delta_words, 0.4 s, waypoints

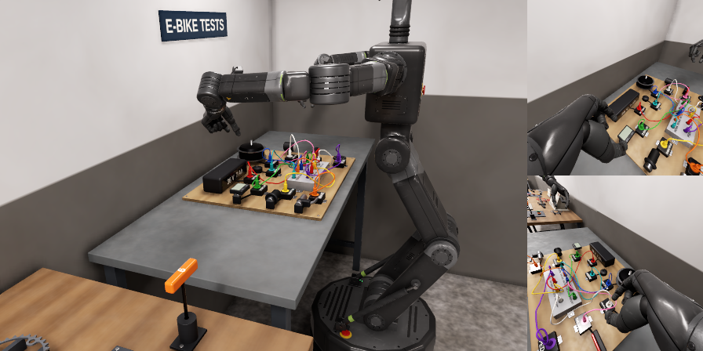R 190 344 1791, 11 89 -44, -97 0 -25, 12, tips 15 28 125, 15 65 125, 6 44 75, -9 41 66, -22 39 60. L -106 307 1219, 45 82 36, 63 0 -78, 26, tips 15 -18 124, 15 -75 125, 6 -43 75, -10 -40 66, -21 -39 60. Base. Camera 1421, -1 35 94, 100 2 0

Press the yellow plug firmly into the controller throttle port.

R left 2 up 26 away 122 tipnear 6 cw 4 tipright 1 open 1t500499500i500501501m500500500r500500499l500500500 L right 0i500500500m500500500r500500500l500499500 B500500500
